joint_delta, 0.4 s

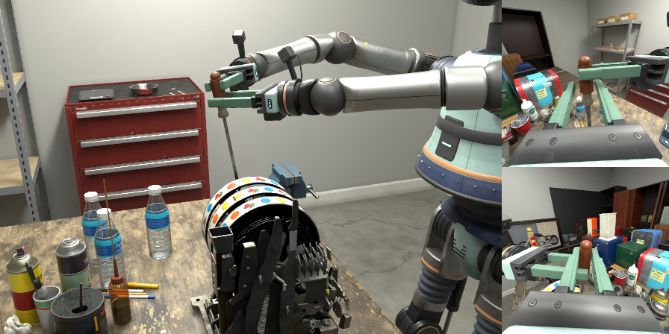R joints 109 6 -129 40 -127 -32 86, 727 41 1330, 57 82 2, 81 -56 -16, 22. L joints 111 25 -117 65 -148 -8 85, 722 45 1302, 74 -66 -10, -66 -75 5, 40. Torso joints 433. Camera 941 1044 1540, -25 -90 -35, -96 28 -2

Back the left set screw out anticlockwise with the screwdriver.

R490474476450481460535479 L439416435205494104583500
